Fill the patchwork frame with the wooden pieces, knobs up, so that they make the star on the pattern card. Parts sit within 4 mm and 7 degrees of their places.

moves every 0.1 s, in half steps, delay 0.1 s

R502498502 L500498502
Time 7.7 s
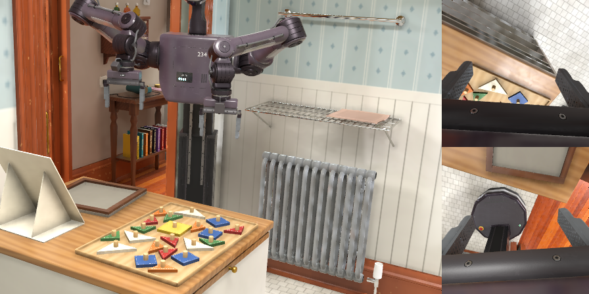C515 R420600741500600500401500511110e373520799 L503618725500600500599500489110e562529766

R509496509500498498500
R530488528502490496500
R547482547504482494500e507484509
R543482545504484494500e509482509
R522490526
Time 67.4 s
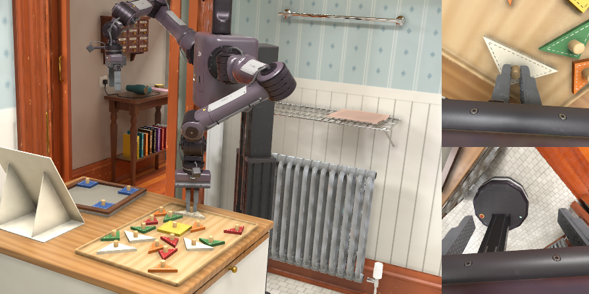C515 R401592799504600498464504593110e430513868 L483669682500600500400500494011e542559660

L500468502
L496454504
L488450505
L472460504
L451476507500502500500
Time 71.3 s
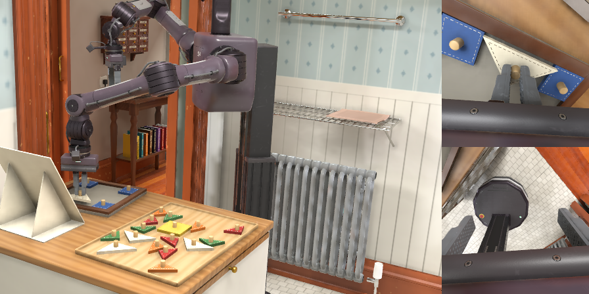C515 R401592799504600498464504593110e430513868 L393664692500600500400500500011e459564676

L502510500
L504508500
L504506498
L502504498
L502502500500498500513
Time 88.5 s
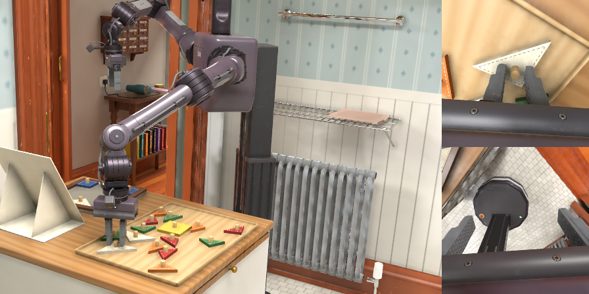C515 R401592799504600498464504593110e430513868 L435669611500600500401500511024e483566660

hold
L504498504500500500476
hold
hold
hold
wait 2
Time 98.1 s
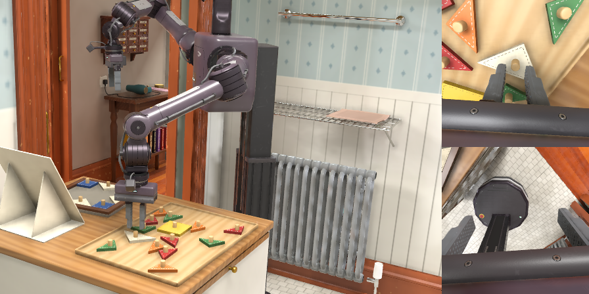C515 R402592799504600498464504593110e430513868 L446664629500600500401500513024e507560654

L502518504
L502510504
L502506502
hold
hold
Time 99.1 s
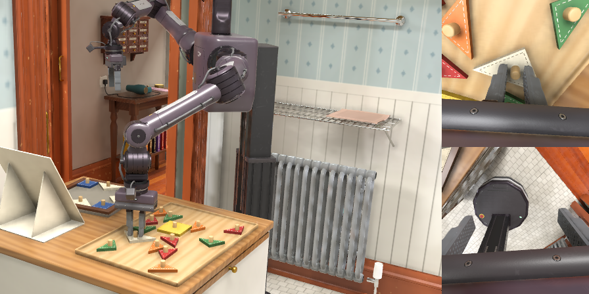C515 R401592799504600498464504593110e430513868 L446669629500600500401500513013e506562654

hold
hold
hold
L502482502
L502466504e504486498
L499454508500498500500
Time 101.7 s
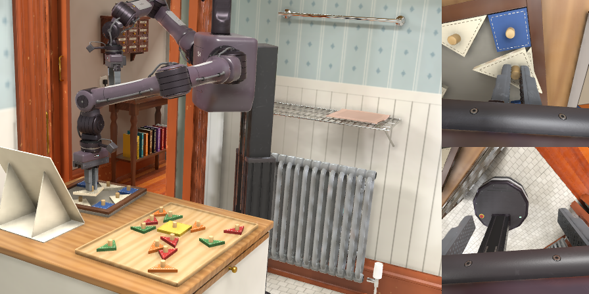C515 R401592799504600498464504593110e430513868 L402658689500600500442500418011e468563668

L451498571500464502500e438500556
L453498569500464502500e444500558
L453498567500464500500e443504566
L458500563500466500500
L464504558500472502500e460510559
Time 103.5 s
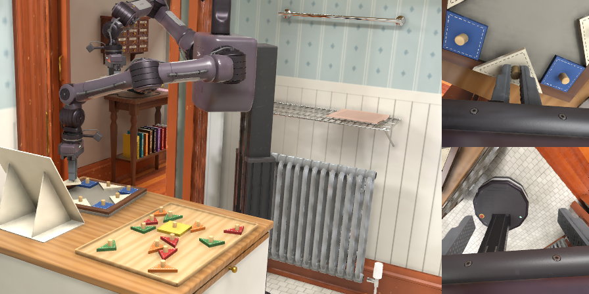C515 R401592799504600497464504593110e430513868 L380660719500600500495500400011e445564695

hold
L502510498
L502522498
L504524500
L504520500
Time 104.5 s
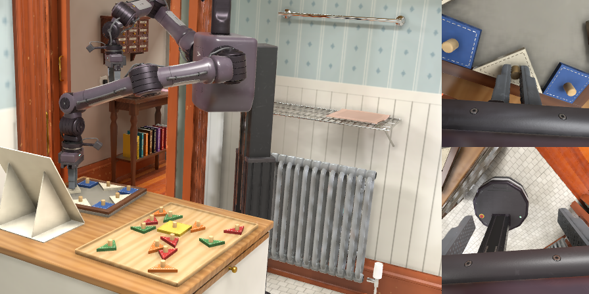C515 R401592799504600498464504593110e430513868 L380667719500600500495500400011e445568697

L502502500500500500513
hold
hold
hold
hold
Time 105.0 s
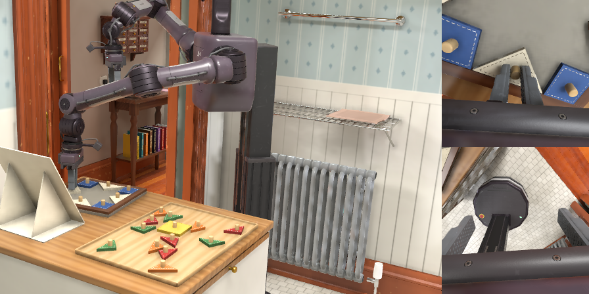C515 R401592799504600497464504593110e430513868 L380668719500600500495500400013e444569697

hold
hold
hold
L504484498
L504472498
L506464496500502500500
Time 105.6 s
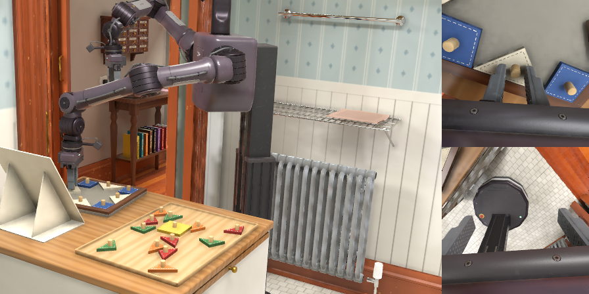C515 R401592799505600497464504593110e430513868 L379666719500600500495500400024e444568697

L511462491500504500500
L522474477500508500500
L535492460500512500500
L544498445500518500500e531486450
L553498433500524500500e540482443
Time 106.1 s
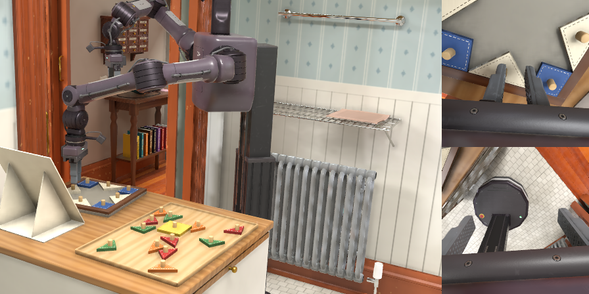C515 R401593799505600497464504593110e430513868 L384660714499600500489499401024e448564689

L561498426500528500500e550484437
L566498420500528498500e552486441
L566498420500528498500
L566498420500528500500
L566498420500528500500
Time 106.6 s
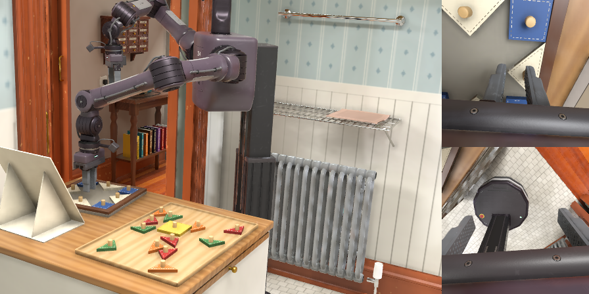C515 R401592799504600497464504593110e430513868 L401660691500600500461500408024e463559671

L563498422500530500500
L563498422500530500500
L566498420500528498500e558488472
L566496420500528500500e558486478
L563498422500528500500
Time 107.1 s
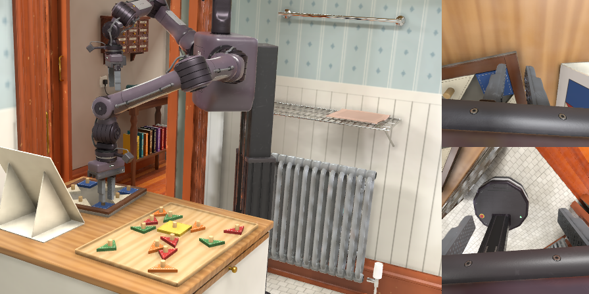C515 R401592799504600498464504593110e430513868 L417660671500600500440500420024e482556660

L565498422498528500500
L563496422498528500500
L565498422500530500500
L565498422500530498500
L563496422498528500500
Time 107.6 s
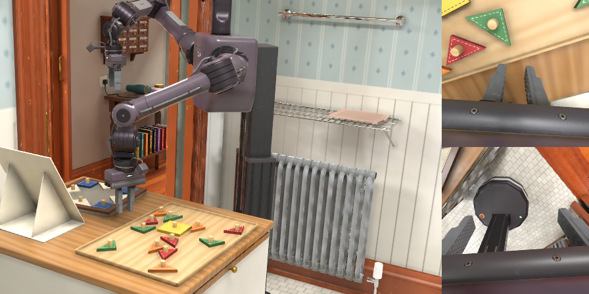C515 R402592799504600498464504593110e430513868 L437660647499600500418500442024e501555654

L563496422498528500500
L563498422500530500500
L561498424500530500500
L559502430498526500500
L552506437498522500500
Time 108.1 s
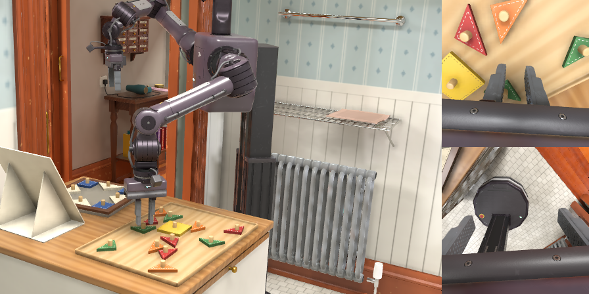C515 R402592799504600498464504593110e430513868 L454660625500600500406500466024e514557654

L541510453500518500500
L530512466500514500500
L519510479498508500500
L511508489498504500500
L506502496
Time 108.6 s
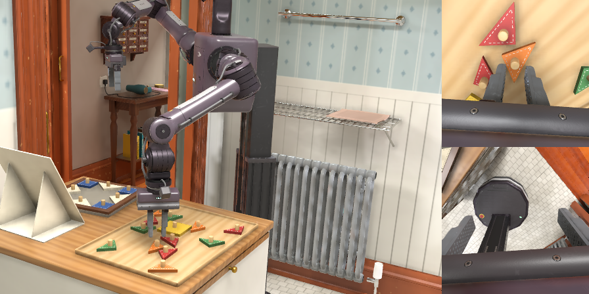C515 R401592799504600498464504593110e430513868 L463663615500600500402500479024e516558654

L502498502500502500500
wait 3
L502498502
L502498504
L500498506
hold
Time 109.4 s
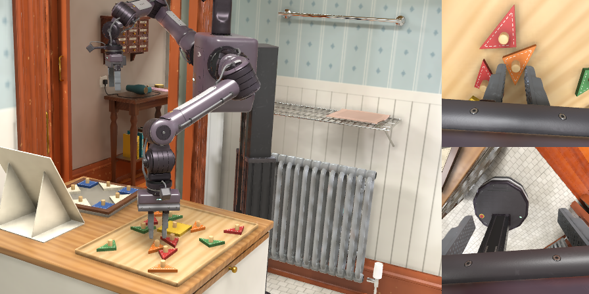C515 R401592799504600498464504593110e430513868 L463664614500600500402500480024e516559654

hold
hold
L502508502
L502520502
L502522504e484512501
L502518502e488514499
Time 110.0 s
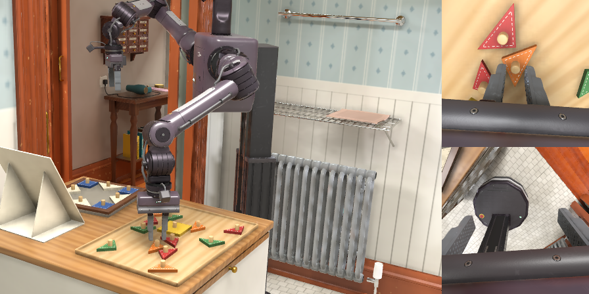C515 R402592799504600498464504593110e430513868 L463666615500600500402500480024e515559654

L504512502
L502504502
hold
hold
L500498502500500500476
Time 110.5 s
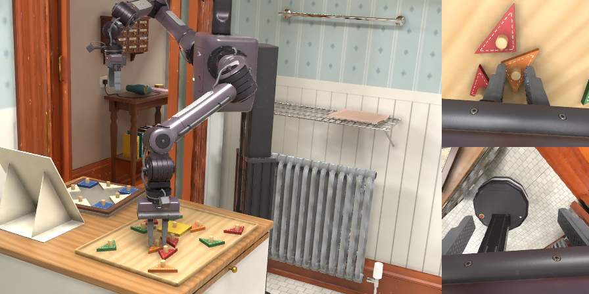C515 R401592799504600498464504593110e430513868 L463669615500600500402500480024e514561654

hold
hold
hold
hold
hold
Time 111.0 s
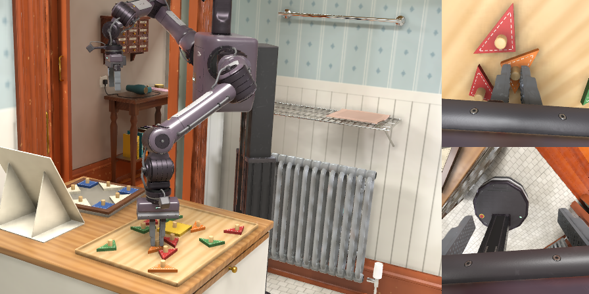C515 R401592799504600498464504593110e430513868 L463670615500600500402500480012e513561654

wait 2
L502482504
L502464504
L499452508500498500500
L495450514
L484460527500496500500
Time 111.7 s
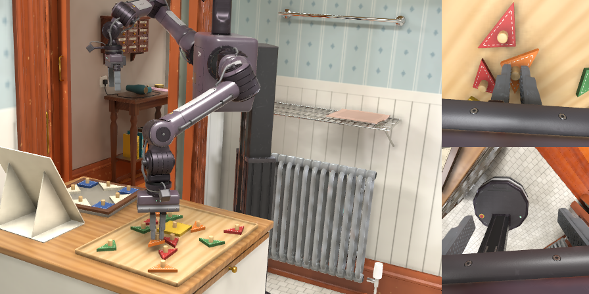C515 R401592799504600498464504593110e430513868 L463665615500600500402500480011e517560654

L473474540500492500500
L460486555500488500500
L451496567500486500500
L445500576500486500500
L442498580500484500500
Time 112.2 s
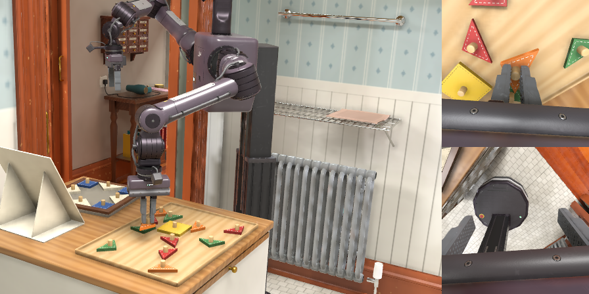C515 R401592799504600498464504593110e430513868 L455657625500600500404500473011e516559654

L442498582500484500500
L442498582500484500500e446496500
L442498582502484500500e440494502
L440498582502484500500
L440500582500484500500
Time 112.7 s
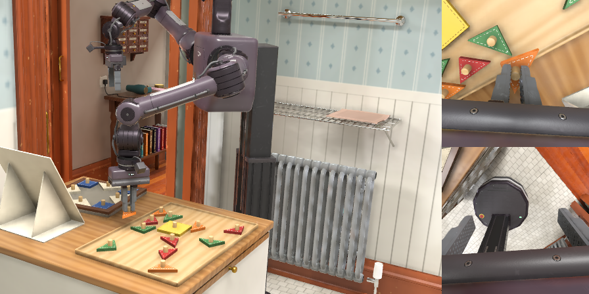C515 R401592799504600498464504593110e430513868 L437658649500600500410500457011e504558654

L442498582500484500500
L442498582500484502500
L442498582500484502500
L442498582500484500500e424502529
L442500580500484500500
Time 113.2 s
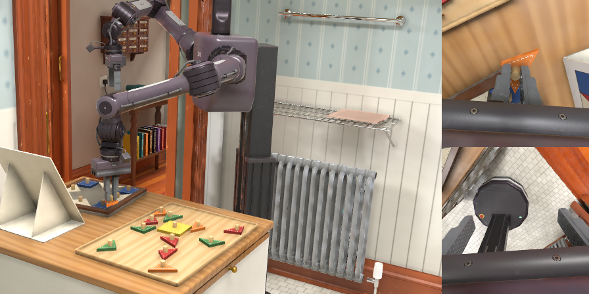C515 R401592799504600498464504593110e430513868 L420658671500600500418500443011e487560658

L445500574500484500500
L456504565500486500500
L464504552500490502500
L475506536500494502500
L484504523500496500500
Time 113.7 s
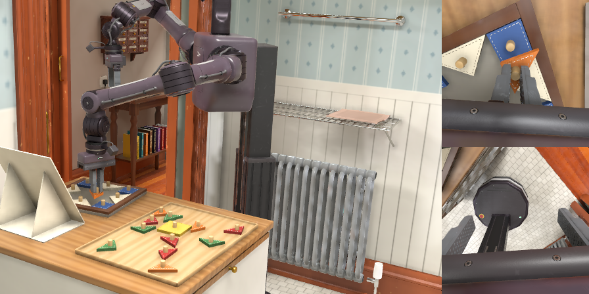C515 R401593799504600498464504593110e430513868 L406659689500600500426500433011e470562666

L493502514
L499500508500498500500
L502500502
hold
hold
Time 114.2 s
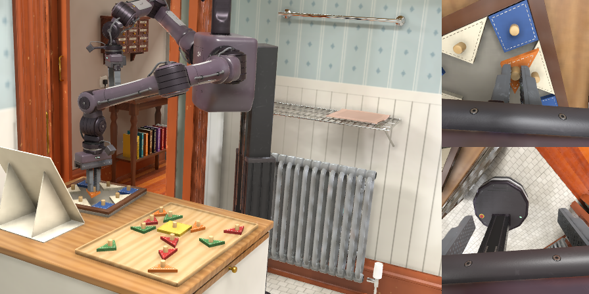C515 R401592799504600498464504593110e430513868 L403660693500600500428500431011e467563669

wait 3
L502498500
hold
hold
L502510500
L502524500
L502526500
L502520502
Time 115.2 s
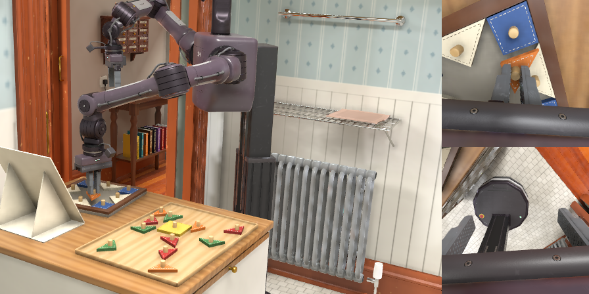C515 R401592799504600498464504593110e430513868 L403663692500600500428500431011e467564669

L502516500
L502512498
L502508496
L502506494
hold
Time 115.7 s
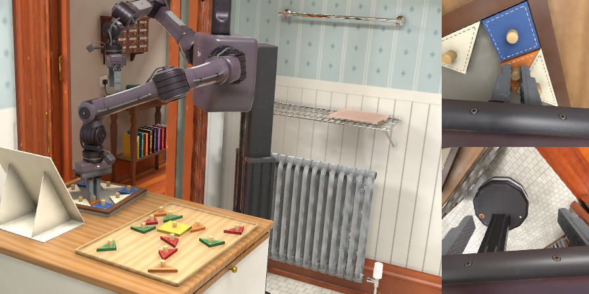C515 R401592799504600498464504593110e430513868 L403667692500600500428500431011e466566670

L502500500500502500513
hold
hold
hold
hold
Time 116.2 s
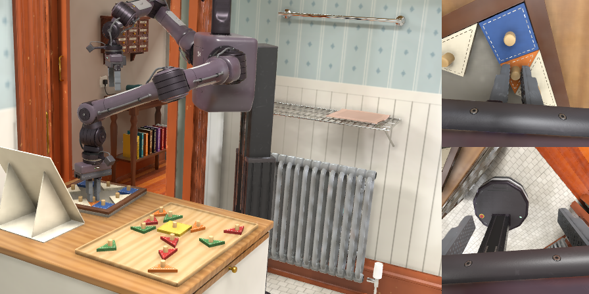C515 R401592799504600498464504593110e430513868 L403668691500600500427500432021e466566670

hold
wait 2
L502486500
L502472500e498482500
L504462496
L511460493
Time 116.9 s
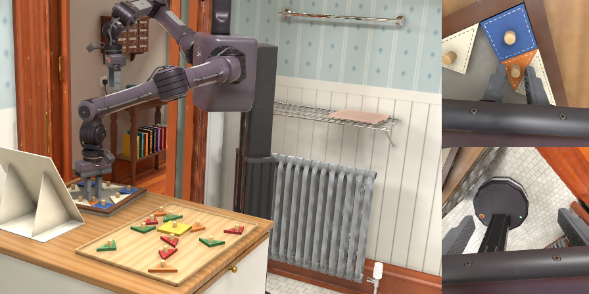C515 R401592799504600498464504593110e430513868 L403665691500600500427500432024e467565669

L521474479
L530490464
L542498449500502500500
L550498435500504500500
L557498428
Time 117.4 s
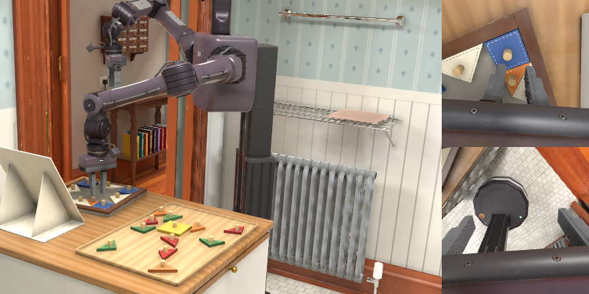C515 R401592799505600498464504593110e430513868 L408660685500600500427500432024e475561664

L561498424500502500500
L563498424500504500500
L561498424500504500500e555490480
L561498424500504500500
L561496422
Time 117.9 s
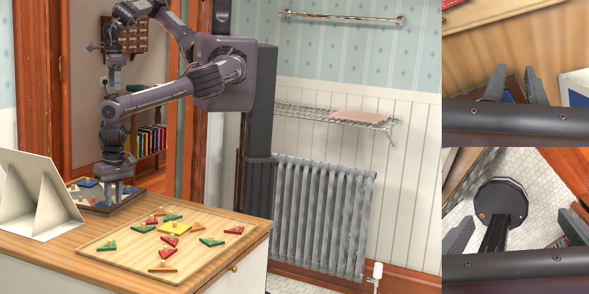C515 R402592799504600498464504593110e430513868 L426660662500600500424500435024e493560656

L563498422498502500500
L561498424498504500500
L561498424500504500500
L561496424500504500500
L561498424
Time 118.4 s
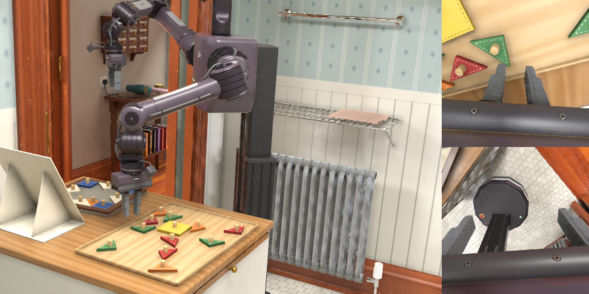C515 R402592799504600498464504593110e430513868 L443660640500600500422500437024e509560654

L561498424498502500500e524494498
L561496424500504500500
L559496424500504500500
L557502432
L550506439498502500500
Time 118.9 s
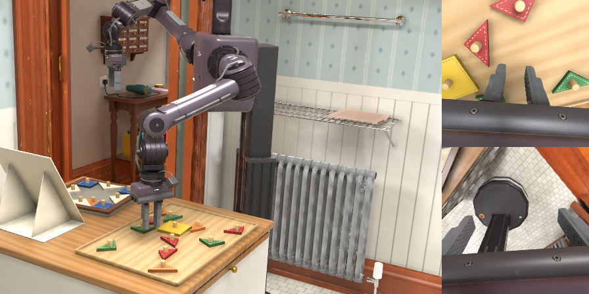C515 R401592799504600498464504593110e430513868 L459660619500600500420500440024e517559654

L539510453
L528512466
L517510481500502500500
L511508491
L506504496
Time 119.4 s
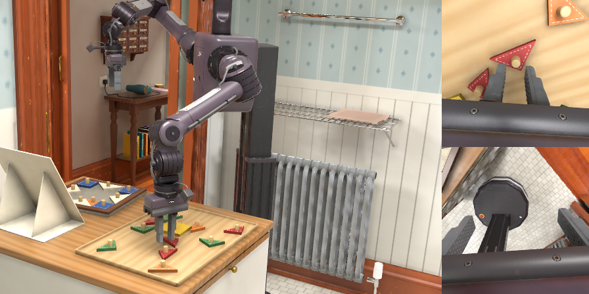C515 R401592799504600498464504593110e430513868 L469663607500600500419500441024e517560654

hold
hold
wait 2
L500496504
L500496506
hold
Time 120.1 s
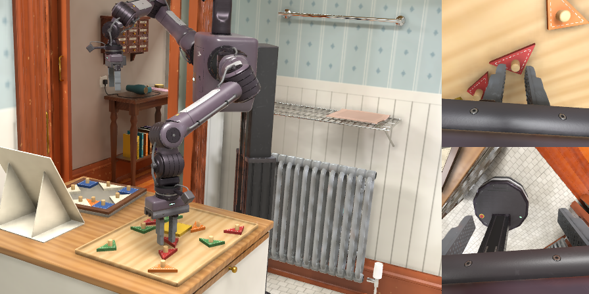C515 R401592799504600498464504593110e430513868 L469664606500600500419500441024e516560654

hold
hold
L502510502
L502522502
L502522502
L502518502
